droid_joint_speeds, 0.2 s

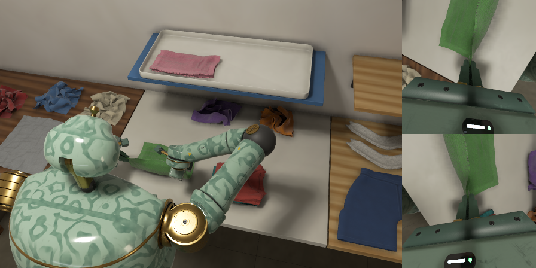R joints 110 30 -125 125 -146 65 6, 443 -92 101, 40 16 -90, 92 -8 39, 3. L joints 29 28 -33 127 74 -119 4, 447 136 99, 40 -25 -88, -92 -11 -39, 3. Torso joints 316. Base. Camera -329 -408 1217, 64 19 -74, 24 -97 -4

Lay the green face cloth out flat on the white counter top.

[-0.19, -0.05, -0.07, 0.00, -0.05, -0.01, 0.04, 1.00, -0.22, 0.02, 0.01, -0.02, 0.02, 0.05, -0.12, 0.95, 0.008, 0.000, 0.000, 0.00]
